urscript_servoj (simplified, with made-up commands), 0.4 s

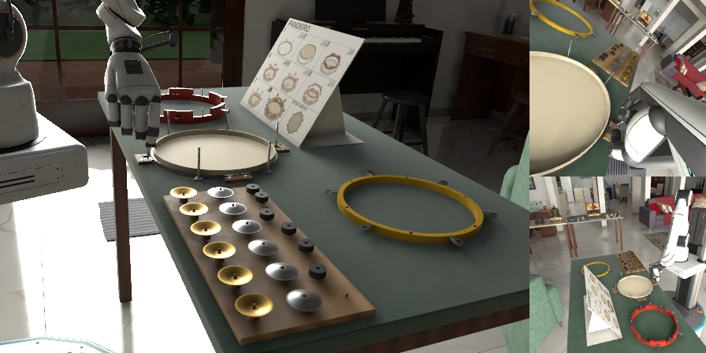R joints -28 15 134 -49 74 135, 372 46 39, 0 0 -100, -30 -95 0, 13, tips 24 42 154, 25 92 157, 9 61 105, -14 57 93, -30 55 85. Torso joints 489. Base. Camera -146 -936 426, 61 69 -38, 76 -64 6
servoj([-0.4924, 0.2588, 2.3353, -0.8471, 1.2843, 2.3649])
rq_move(231)
set_thumb([0.024, 0.042, 0.154])
set_index([0.025, 0.092, 0.157])
set_middle([0.009, 0.061, 0.105])
set_ring([-0.014, 0.057, 0.093])
set_little([-0.030, 0.055, 0.085])
set_torso([0.489])
set_base([0.000, 0.000, 0.0000])

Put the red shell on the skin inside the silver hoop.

servoj([-0.5434, 0.1890, 2.2622, -0.8726, 1.4595, 2.2449])
set_index([0.025, 0.091, 0.156])
set_middle([0.009, 0.062, 0.105])
set_ring([-0.014, 0.057, 0.094])
set_little([-0.030, 0.056, 0.084])
